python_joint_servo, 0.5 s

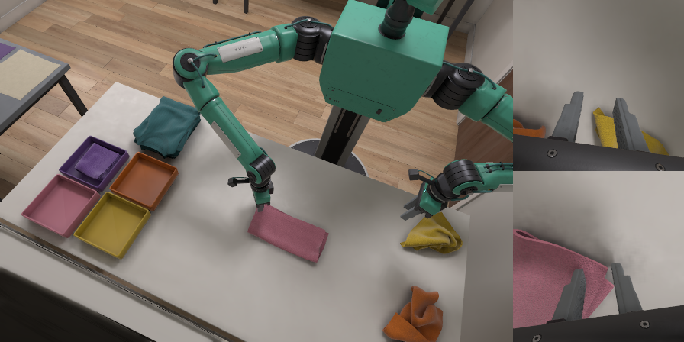R joints 93 44 -117 111 -103 59 -56, 541 -194 31, 11 8 -99, -80 -59 -14, 30. L joints 86 71 -86 135 86 -77 -34, 433 254 182, 15 -20 -97, -97 14 -18, 34. Torso joints 608. Base. Camera 974 -59 1049, -47 -17 -86, -40 91 4
right.servo_j([1.615, 0.770, -2.040, 1.937, -1.796, 1.037, -0.978])
right.gripper.move(0.030)
left.servo_j([1.495, 1.234, -1.495, 2.361, 1.505, -1.340, -0.596])
left.gripper.move(0.034)
torso.move(0.608)
base.move(0.000, 0.000, 0.000)

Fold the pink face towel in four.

right.servo_j([1.603, 0.764, -2.042, 1.928, -1.806, 1.030, -0.976])
